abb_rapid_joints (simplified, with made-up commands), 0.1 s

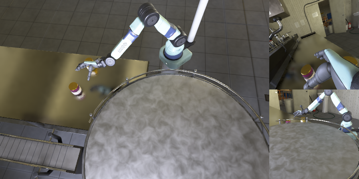R joints 12 39 0 94 37 -28 37, 738 -180 175, 85 15 -51, 25 -96 12, 96, tips 15 -12 123, 21 106 124, 4 106 125, -13 107 122, -28 104 102. Camera 766 580 1223, -22 -38 -90, -81 59 -5
MoveAbsJ [11.7,39.5,-0.1,93.7,36.7,-27.6,37.0], v10, fine, tool0;
g_MoveTo 96.0;
Set_thumb [15.0,-12.0,123.1];
Set_index [21.1,105.7,124.2];
Set_middle [4.0,106.4,125.3];
Set_ring [-12.5,106.7,121.6];
Set_little [-28.2,104.4,102.2];

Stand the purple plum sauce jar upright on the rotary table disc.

MoveAbsJ [11.8,47.7,1.9,91.0,40.8,-36.8,44.3], v400, fine, tool0;
Set_index [21.1,105.6,124.3];
Set_ring [-12.6,106.7,121.6];
